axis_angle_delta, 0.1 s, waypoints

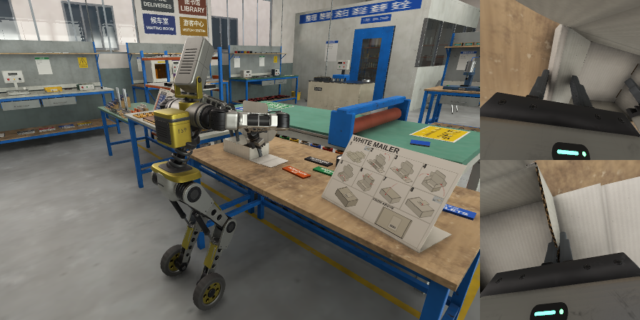R 450 -115 18, 39 -2 -92, -6 -100 0, 3. L 462 119 68, 10 -14 -99, -5 -99 13, 42. Base. Camera -743 -1173 576, 65 67 -35, 72 -70 -1

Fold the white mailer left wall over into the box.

right position: -0.1 -0.1 -1.6; rotation: -0.53 -0.75 -0.39 0.5; gripper: 0.0
left position: 1.1 -0.1 -3.6; rotation: 0.47 -0.88 0.10 14.3; gripper: 4.0
base: 0.0 0.0 -0.1
